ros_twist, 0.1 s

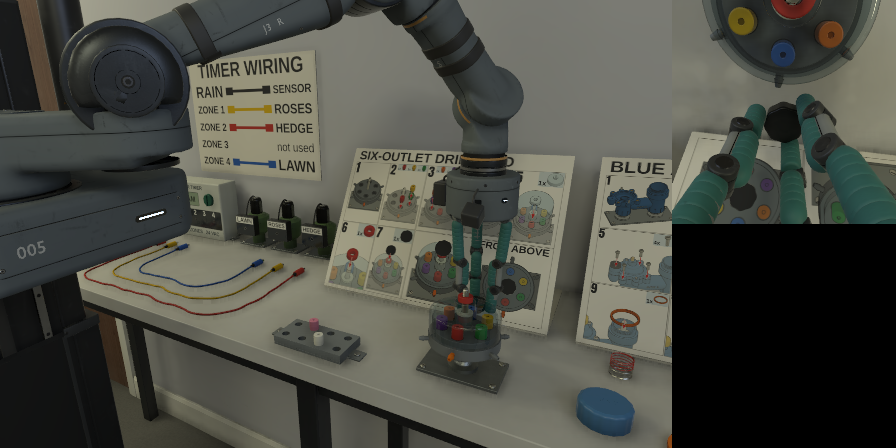R 448 443 68, 0 0 -100, -64 -77 0, 31. Base. Camera 614 -211 388, -52 81 -28, 85 53 -4

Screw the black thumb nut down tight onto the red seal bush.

twist: {linear: {x: 0.001, y: -0.013, z: 0.148}, angular: {x: 0.02, y: -0.01, z: 0.10}}
gripper: {position: 0.029}
cmd_vel: {linear: {x: 0.000, y: 0.000}, angular: {z: 0.00}}
